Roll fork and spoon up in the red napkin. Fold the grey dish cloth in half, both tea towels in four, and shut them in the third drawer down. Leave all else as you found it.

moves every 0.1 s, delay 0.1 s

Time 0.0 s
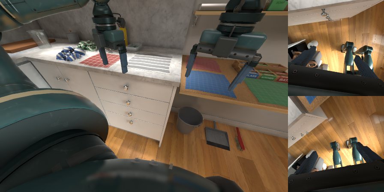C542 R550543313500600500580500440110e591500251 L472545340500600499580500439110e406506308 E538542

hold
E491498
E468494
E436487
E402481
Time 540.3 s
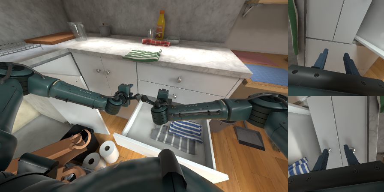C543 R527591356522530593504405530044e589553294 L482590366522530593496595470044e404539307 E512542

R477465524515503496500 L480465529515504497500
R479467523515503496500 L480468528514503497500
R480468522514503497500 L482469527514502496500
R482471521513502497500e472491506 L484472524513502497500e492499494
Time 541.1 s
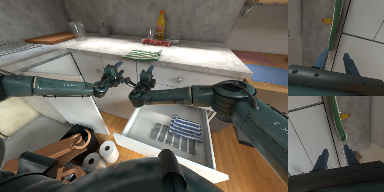C543 R510565374531490595496400491044e563547299 L467565388531490595504600509044e393538298 E512542

R489482514508501498500 L491482517508501498500
R493489509 L494489511505501499500
hold
R500499500500500500500
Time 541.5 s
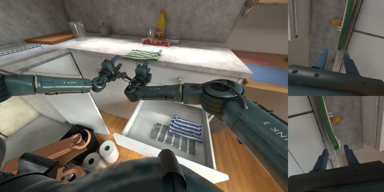C543 R507559379532481593494402482044e555547299 L464559394533481593506598518044e393539297 E512542

hold
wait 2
R501501501
L501500500
hold
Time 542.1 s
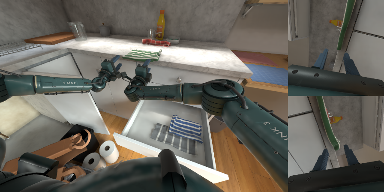C543 R507559379532481593494402482044e555547299 L464559394533481593506598518044e393539298 E512542

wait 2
L501500500
R499500501501500500500 L503500500501500500500
R499501502 L505501499
R499501502501500499500 L506501499501500499500
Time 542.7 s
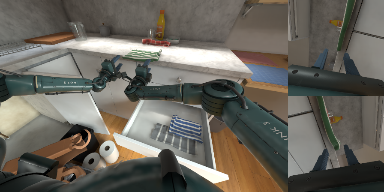C543 R507559379532481593494402482044e555547299 L464559394533481592506598518044e393539298 E512542

R499501502501500499500 L506501499
L506501500501500499500
R499501502501500500500 L505501500
R499500502 L506500500501500500500
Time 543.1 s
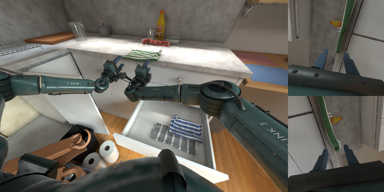C543 R506559380532479592493402480044e554548299 L467559394532479592507598520044e395540300 E512542

R499501503501500499500 L506500500502500500500
R499500503502500499500 L506501500
R500500503 L505501501
R500500503501500500500 L505500502501500499500
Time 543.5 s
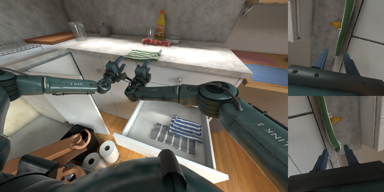C543 R506559381532477592492403478044e553548299 L469560394532477592508597522044e397541301 E512542

R501501503501500500500 L506500502502499499500
R500501504502500499500 L506501502
R500500504 L506500502502500500500e506498505
R500500504 L504500502
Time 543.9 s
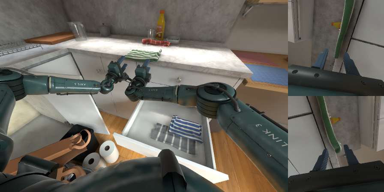C543 R506559382532475591492403476044e552549299 L472560394531475592508597523044e399542303 E512542

R501500504501500500500 L503500504
R502499505 L503499505501500499500
R502500505501500499500 L504500505
R502500505 L503500505
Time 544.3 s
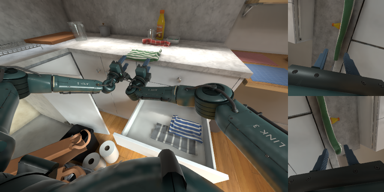C543 R506559384532474591491404475044e551549299 L473559396532473591509596525044e401542305 E512542

R502500505 L502499505
R502499506 L502499505
R502499506 L502499505
R502499506 L502500505
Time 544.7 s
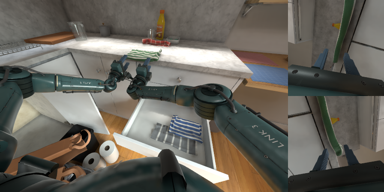C543 R507559387532473591491404474044e550550298 L474559398532473591509596526044e403542306 E512542

R502499505499500501500 L502500505
R502499505 L502499506
R502499505 L502499506499500500500
R502498505 L502499505
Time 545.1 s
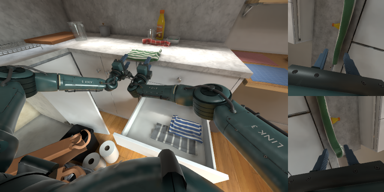C543 R508559389532474591491403475044e550550298 L475559401532473591509596526044e405542307 E512542

R502498505499500500500 L501498505499500501500
R502498505 L501497505499500501500
R502498505499500501500 L502497505
R502498505499500501500 L502497505499500500500
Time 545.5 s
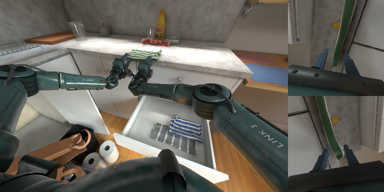C543 R509558391532475591491403476044e549550298 L476558403532475591508597524044e406541308 E512542

R501498505 L502498505
R501498505499500500500 L502497505498500501500
R501497504498500500500 L502497504
R501495503497500501500 L501495503498500501500
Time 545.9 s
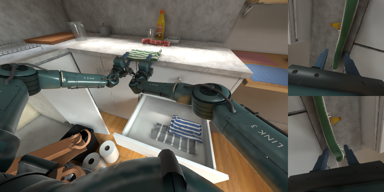C543 R509557393532476592492403477044e549549298 L477557405532477592508597522044e407541309 E512542

R501496503e501492500 L501496502498500501500
R502496503498500501500 L501495502498500501500
R501495503498500501500 L501496503497500500500
R501495502497500501500 L501496503497500500500
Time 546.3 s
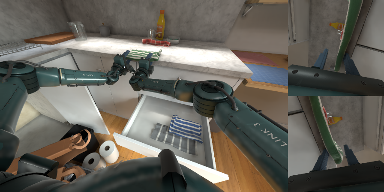C543 R510555395533480592493402481044e549547299 L477555406532480592506598519044e407539309 E512542

R501496502497500501500 L500496502497500501500
R501495501497500501500 L500495501497500502500
R500495501497500501500 L500494501497500501500
R500495501497500501500 L500495501497500501500
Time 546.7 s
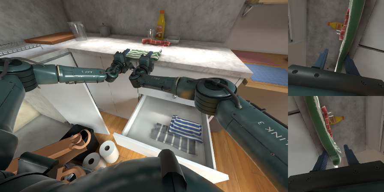C543 R510553396533484593495401485044e550545299 L477553407533484593505599515044e406537308 E512542

R500496501497500501500 L500496501497499501500
R501495501497500501500 L500495501497499501500e500490499
R501495501497500501500 L501495501497500501500e500490499
R501495502497500502500 L501495502497501501500e502490500
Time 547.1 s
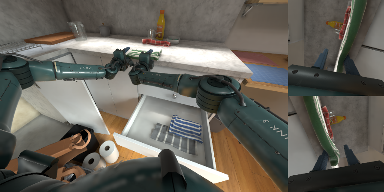C543 R510551396533489594496401490044e551543299 L477551407532489594504599511044e406534308 E512542

R501495503498500501500 L502496503497500501500e502493500
R500500500501500500500 L500501500501500500500e501502501
Le499504500
hold
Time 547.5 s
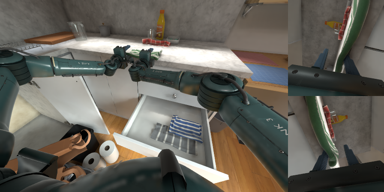C543 R510550396533492594497400492044e551542299 L478550408533491594503600508044e407531308 E512542

hold
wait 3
L500500500
R500499500 L500498500499500500500
R499497500499500500500 L500496500498500501500
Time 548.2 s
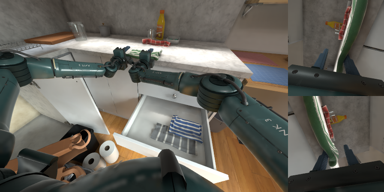C543 R510550396533491594497400491044e551542299 L478550408533490594503600509044e406532308 E512542

R500495500498500500500 L500495500497500501500
R500495502498499501500 L501496501497500501500
R502496504497499501500 L502497503497500501500
R502497504497500501500 L502497505497500501500
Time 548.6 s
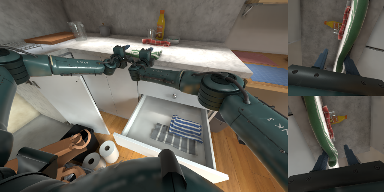C543 R510549396533493594498400493044e551541299 L478549408533494594502600506044e406529308 E512542

R502497504498500501500 L502497505498500501500
R501498505499500501500 L501498505498500501500
R502499506499500501500 L501500505
R502500505499500500500 L502500505
